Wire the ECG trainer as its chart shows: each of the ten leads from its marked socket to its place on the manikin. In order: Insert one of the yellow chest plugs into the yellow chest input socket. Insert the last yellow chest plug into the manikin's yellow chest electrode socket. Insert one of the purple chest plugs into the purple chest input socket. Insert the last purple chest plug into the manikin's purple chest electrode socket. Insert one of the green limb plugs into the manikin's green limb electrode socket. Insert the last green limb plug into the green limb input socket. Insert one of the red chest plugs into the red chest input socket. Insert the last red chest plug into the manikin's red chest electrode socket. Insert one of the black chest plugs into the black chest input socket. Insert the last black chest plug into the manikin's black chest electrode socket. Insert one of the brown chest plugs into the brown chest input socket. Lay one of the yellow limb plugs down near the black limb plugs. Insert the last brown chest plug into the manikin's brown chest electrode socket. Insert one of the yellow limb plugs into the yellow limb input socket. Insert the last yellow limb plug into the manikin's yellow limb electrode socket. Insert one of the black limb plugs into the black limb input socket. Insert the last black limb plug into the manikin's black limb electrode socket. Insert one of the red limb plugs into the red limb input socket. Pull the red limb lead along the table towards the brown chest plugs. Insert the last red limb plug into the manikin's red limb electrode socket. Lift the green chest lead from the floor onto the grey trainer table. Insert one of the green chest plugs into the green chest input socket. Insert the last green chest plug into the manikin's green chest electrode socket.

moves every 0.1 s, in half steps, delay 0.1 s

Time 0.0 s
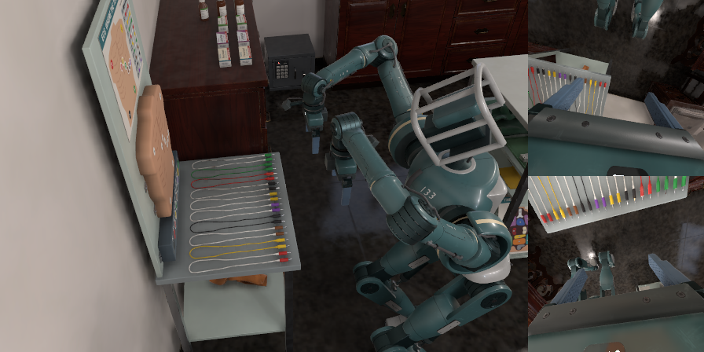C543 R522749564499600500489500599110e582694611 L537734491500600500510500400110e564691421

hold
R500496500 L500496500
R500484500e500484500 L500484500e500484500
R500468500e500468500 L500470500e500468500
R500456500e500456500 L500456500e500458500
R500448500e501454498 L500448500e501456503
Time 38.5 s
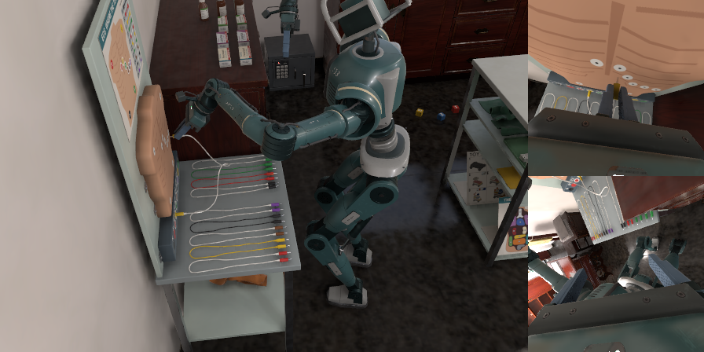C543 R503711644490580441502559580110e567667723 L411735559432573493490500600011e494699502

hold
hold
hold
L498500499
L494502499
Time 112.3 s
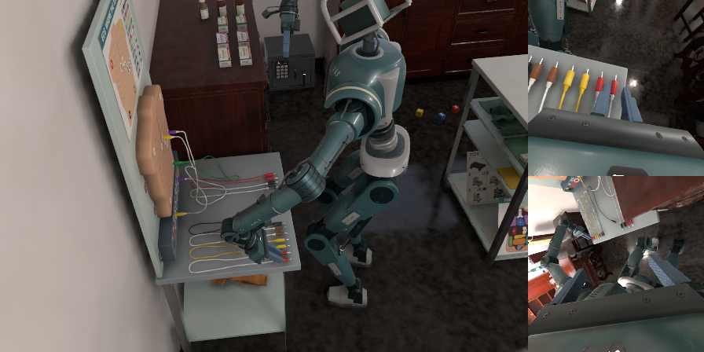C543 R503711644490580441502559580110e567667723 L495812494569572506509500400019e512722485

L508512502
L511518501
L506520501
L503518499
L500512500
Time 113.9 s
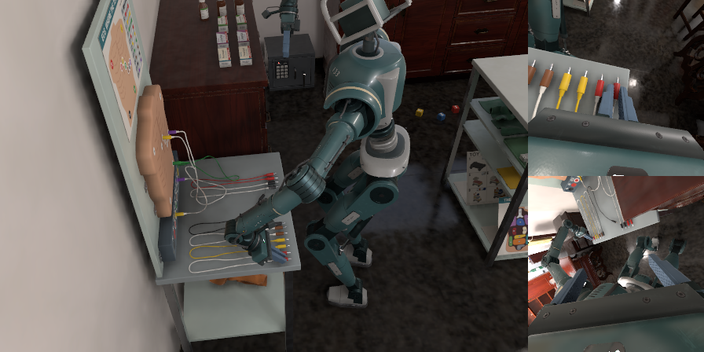C543 R503711643490580441502559580110e567667723 L495811494568573505506501400011e514721484

L451412509525530521500
L443422512532546529500
L443440516536560536500
L445456520536568540500
L448466523533574541500
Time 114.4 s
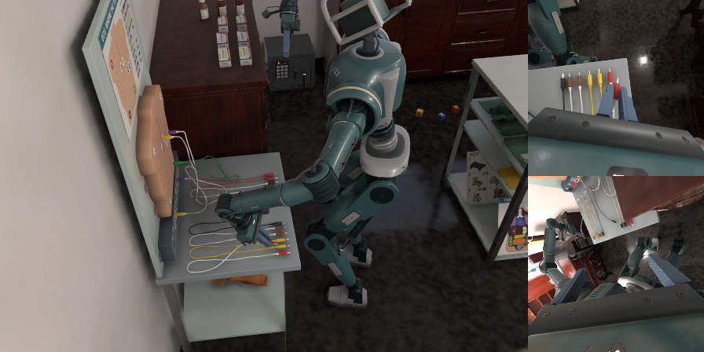C543 R503711644490580441502559580110e567667723 L483794497550586503466523409011e524717479

L453476523527576540500
L454484524522578540500
L458488526519578538500
L459492529513582538500
L460496531505582538500
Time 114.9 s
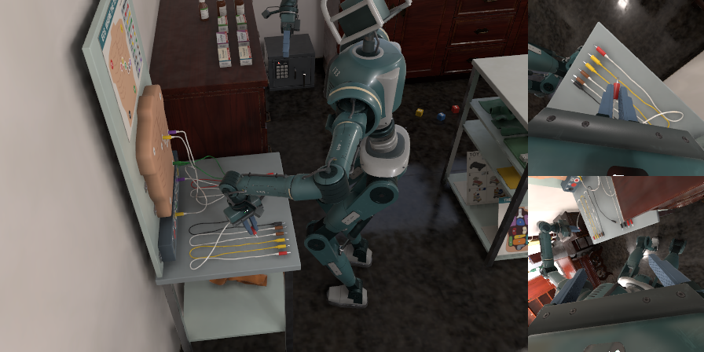C543 R503711644490580441502559580110e567667723 L471789504518598501410516460011e530716477

L462500532500584540500
L463504533494584539500
L463506535488586538500e512506499
L462508537481584538500e506506501
L462512537475582537500e499504502
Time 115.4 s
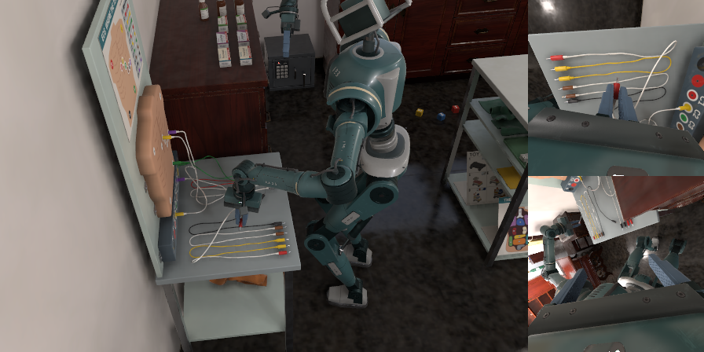C543 R503711644490580441502559580110e567668723 L459790514477597497412481543011e533717476

L462514537471578535500e491500504
L457520537465576534500
L451524536460574536500
L441528533456568534500
L425532530455560531500e428508524
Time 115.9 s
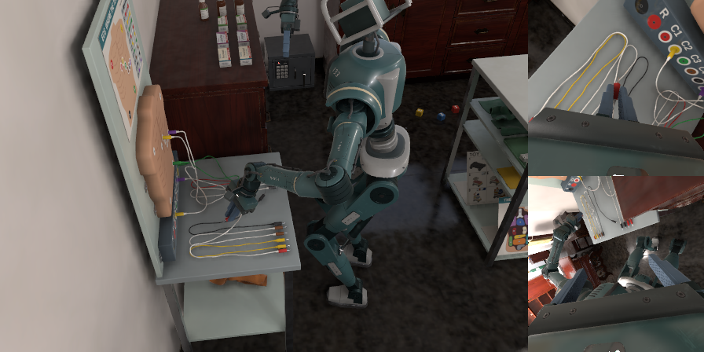C543 R503711644490580441502559580110e567667723 L449794522448585494462482591011e526718479

L406536523464544527500e413506535
L389530512479524519500
L390524501491510509500
L400514495
L421504492499498502500
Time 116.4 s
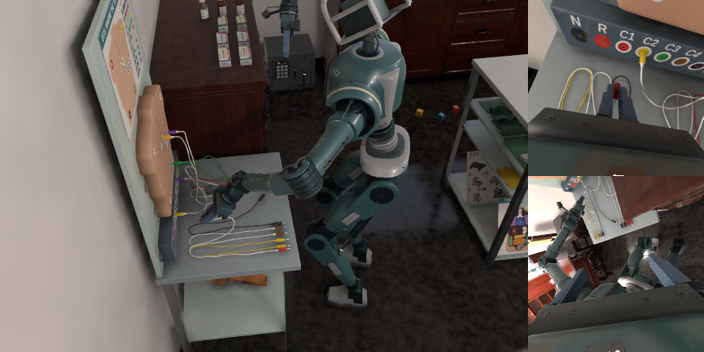C543 R503711644490580441502559580110e567667723 L421803527432573494492500600011e505720489

L448498492
L471498495
hold
hold
hold
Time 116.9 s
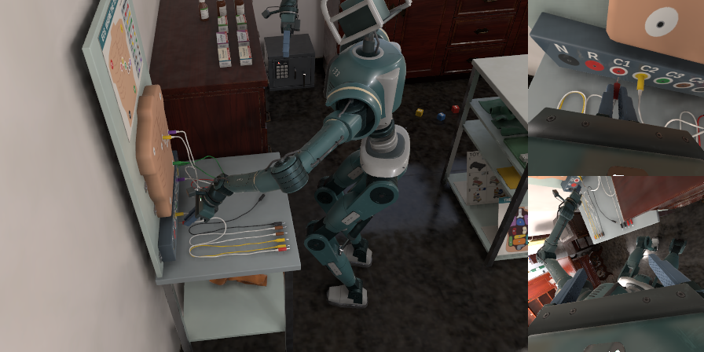C543 R503711644490580441502559580110e567667723 L413803526432573493490500600011e501720493

hold
L498500499
L495500497
L492500498
L490502497
L489502499501500498500
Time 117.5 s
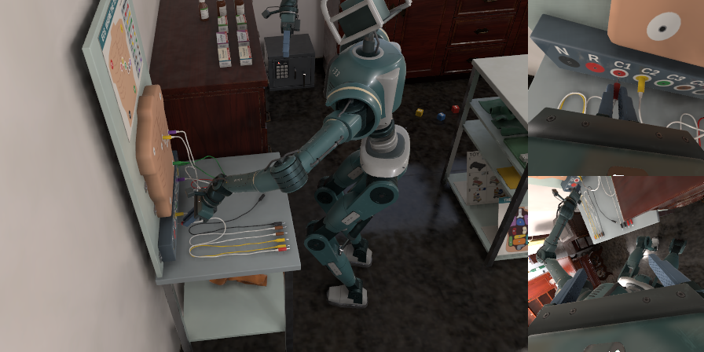C543 R503711644490580441502559580110e567667723 L412803525432573493490500600011e500720493

L489500499
L489498499
L489500499
L489500499
L487500498
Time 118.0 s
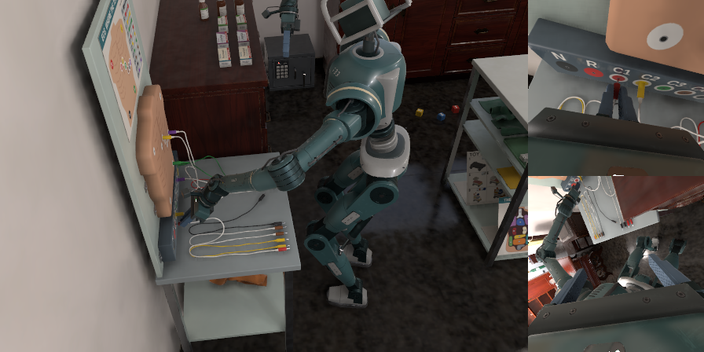C543 R503711644490580441502559580110e567667723 L410803525433574494490500600011e499720495

L486500497
L486500497
L486500497
L481500497
L479500496
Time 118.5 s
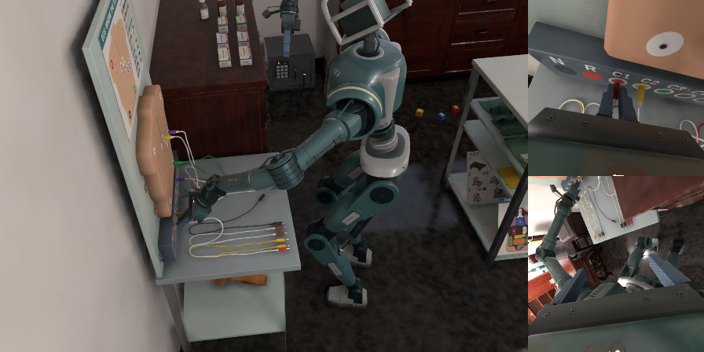C543 R504711644490580441502559580110e567667723 L408803525434574494490500600011e498720496

L477500497
L481500497
L479498496
hold
L498504499500500500500
